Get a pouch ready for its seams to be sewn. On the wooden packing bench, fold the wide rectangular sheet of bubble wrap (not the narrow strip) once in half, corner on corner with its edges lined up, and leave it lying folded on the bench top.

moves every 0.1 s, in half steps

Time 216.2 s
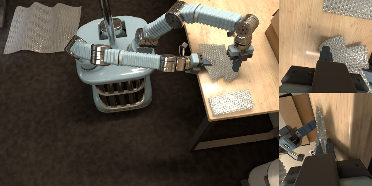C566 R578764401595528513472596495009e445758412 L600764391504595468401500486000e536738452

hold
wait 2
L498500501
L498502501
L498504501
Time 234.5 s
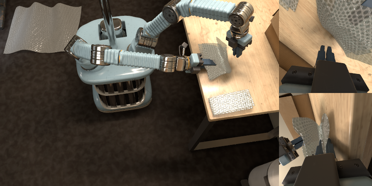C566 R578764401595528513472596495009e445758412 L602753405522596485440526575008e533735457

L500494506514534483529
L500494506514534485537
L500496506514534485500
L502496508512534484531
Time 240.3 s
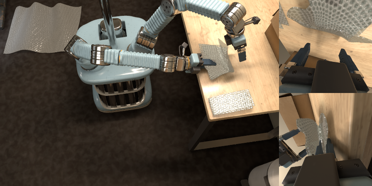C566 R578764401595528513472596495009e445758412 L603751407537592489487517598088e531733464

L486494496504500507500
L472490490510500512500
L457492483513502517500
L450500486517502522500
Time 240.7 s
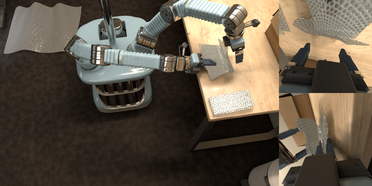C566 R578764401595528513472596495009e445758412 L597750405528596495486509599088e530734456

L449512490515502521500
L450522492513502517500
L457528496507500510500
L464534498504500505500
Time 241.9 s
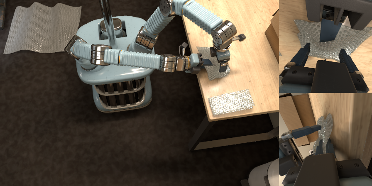C566 R578764401595529513472596495009e445758412 L583764403517598503486500599088e529733463

L472500498500500506500
L470498497500500506500
L470498497500500506500
L472498498498500507500
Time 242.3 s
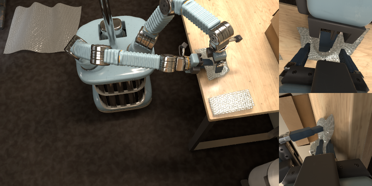C566 R578764401595529513472596495009e445758412 L579764402514599502486500599088e529733464

L479500500
L484500501499500504500
hold
hold
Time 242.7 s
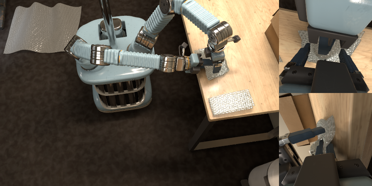C566 R578764401595529513472596495009e445758412 L576764402512599502486500599088e529733465

L496498499501502502500
hold
hold
hold
L499486502
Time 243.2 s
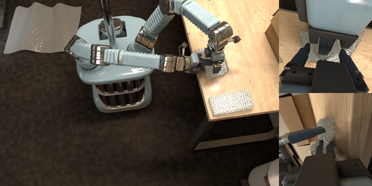C566 R578764401595529513472596495009e445758412 L576764402511599502486499599088e529733464

L501470504498500501500
L508452506499500502500
L513440509500500506500
L512444507500500508500e493512429
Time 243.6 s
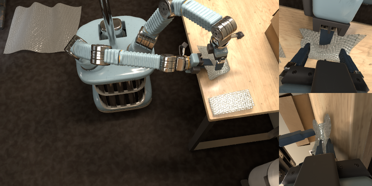C566 R578764401595528513472596495009e445758412 L578757402509600502486500599088e528733458

L510454505498500509500e490514424
L503468503e487512437
L498480501e491508463
Le496504487
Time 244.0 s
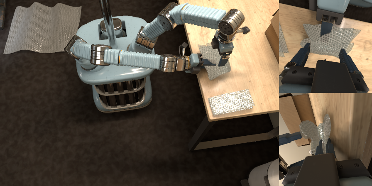C566 R578764401595528513472596495009e445757412 L579750403505600501486500599088e526735447

hold
hold
R475488495501500496500 L499490504492498494500
R453478489502500491500 L498480509484498488500
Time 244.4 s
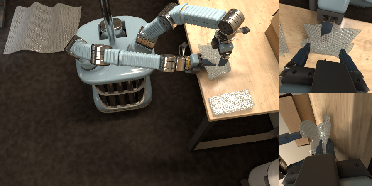C566 R577764401595528513473596495009e443757412 L580750403506600500486501599088e526735448

R420470478498502486500 L498470513474496483500
R405474474493502485500 L495468512470494482497
R392478466491504484500 L484474503471482486500e559510620
R392482466490504486500 L466482491475472495500e558520581
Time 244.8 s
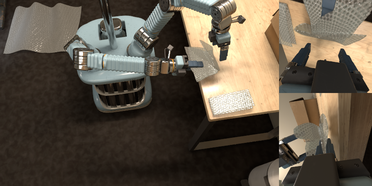C566 R560759396598519510482598493009e423752403 L579745404517597482482521596085e531733469

R392488459483504486500 L452486487482464501500e529514541
R391488457475506487500 L443490486486460508495e509506516
R396492454462506486500 L443492484489458512500
R406494457450508488500 L445490485489460514497
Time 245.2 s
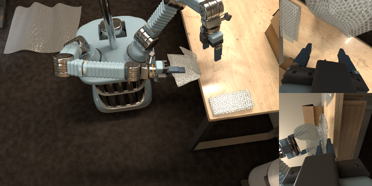C566 R539757387599511504490597478009e401754396 L569743401519595477457529585080e535735475

R418498458444508488500 L445488485489460514500
R432496462442508488500 L443488486491460513497
R443498463441508491500 L443488484491458513500
R448500467441508492500 L445486483491458513497
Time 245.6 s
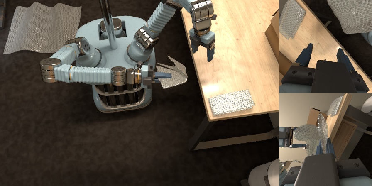C566 R525758379600503495495582443009e387759393 L559742398518595476433530568074e533734474

R453502470442510494500 L445484483491460513500
R458502473443510496500 L445484483491460513500
R462502476443510498500 L445484483491462513500
R464502477441510499500 L445482485492460515495
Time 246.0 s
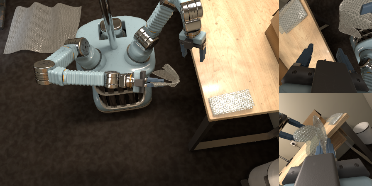C566 R517759373599498489492554416009e379762392 L548739394516595475415526545071e529732471

R466504479441510499500 L445480485492460515500
R471504481442510501500 L445482485492460515497
R474506483444510502500 L445484485491460513500
R476506484442512503500 L445482483493460512497
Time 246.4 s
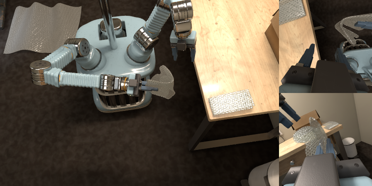C566 R512760370599493485487522403009e374763393 L539737391514596474405520522063e525731468

R476506484444512502500 L445482483494460514500
R479506485445512504500 L445484483494460514497
R483504491455510503500 L447486484494460514500
R488502493467506502500 L447488484494460514497
